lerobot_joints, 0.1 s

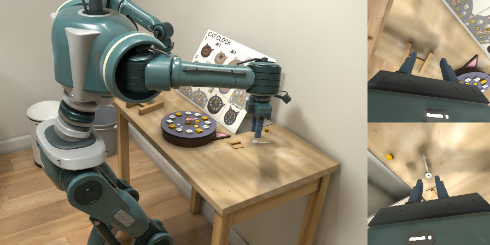R joints 91 38 -110 87 -88 71 -107, 507 -205 830, 0 0 -100, -41 -91 0, 31. L joints 104 55 -117 124 -91 73 -88, 367 214 879, -1 0 -100, 42 -91 0, 60. Torso joints 363. Base. Camera -382 -1105 1519, 48 74 -47, 85 -53 4
{"right_j1.pos": 91.1, "right_j2.pos": 38.2, "right_j3.pos": -109.9, "right_j4.pos": 87.5, "right_j5.pos": -88.1, "right_j6.pos": 70.7, "right_j7.pos": -107.0, "right_grip.pos": 28, "left_j1.pos": 103.7, "left_j2.pos": 54.7, "left_j3.pos": -116.5, "left_j4.pos": 123.7, "left_j5.pos": -91.4, "left_j6.pos": 73.0, "left_j7.pos": -87.8, "left_grip.pos": 54, "t1.pos": 363.0, "forward.pos": 0.0, "left.pos": 0.0, "turn_left.pos": 0.0}

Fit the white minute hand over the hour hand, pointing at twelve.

{"right_j1.pos": 90.6, "right_j2.pos": 38.3, "right_j3.pos": -110.1, "right_j4.pos": 87.3, "right_j5.pos": -88.4, "right_j6.pos": 70.1, "right_j7.pos": -106.9, "right_grip.pos": 28, "left_j1.pos": 103.6, "left_j2.pos": 54.7, "left_j3.pos": -116.5, "left_j4.pos": 123.7, "left_j5.pos": -91.4, "left_j6.pos": 73.0, "left_j7.pos": -87.8, "left_grip.pos": 54, "t1.pos": 363.0, "forward.pos": 0.0, "left.pos": 0.0, "turn_left.pos": 0.0}
